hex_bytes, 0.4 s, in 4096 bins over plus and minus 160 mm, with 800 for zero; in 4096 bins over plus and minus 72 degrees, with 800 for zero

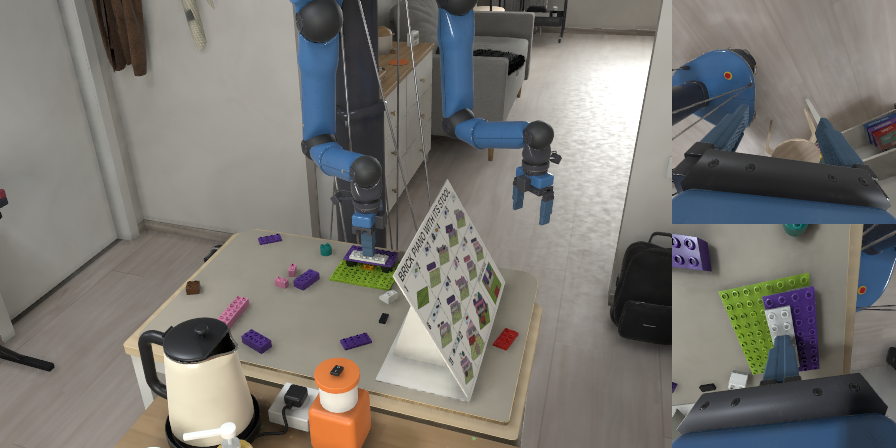R 35 875 1412, 0 100 0, 37 0 93, 0. L 483 868 1562, 0 100 0, 45 0 -89, 94. Base. Camera 938, -3 49 87, 100 6 0

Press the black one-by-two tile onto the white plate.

73B687707800802975AE48008008008008008000008047FE800
